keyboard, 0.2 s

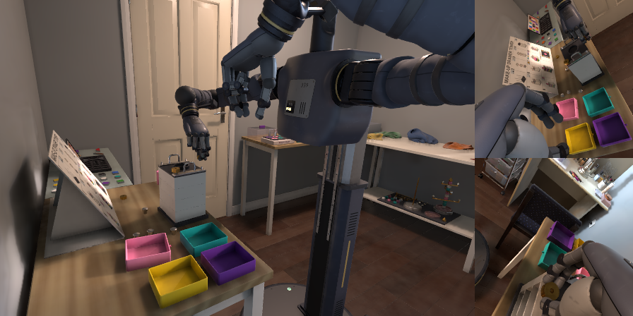R -118 230 869, 0 100 0, 50 0 -86, 16, tips 15 31 124, 24 61 126, 6 63 125, -10 43 56, -22 42 51. L 26 40 487, 0 100 0, 71 0 -71, 26, tips 15 -26 124, 24 -67 125, 6 -67 125, -10 -40 66, -21 -39 60. Base. Camera 437, 1 26 97, 100 -3 0

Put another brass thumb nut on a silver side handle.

R> d8 r9 s37 q5 x15
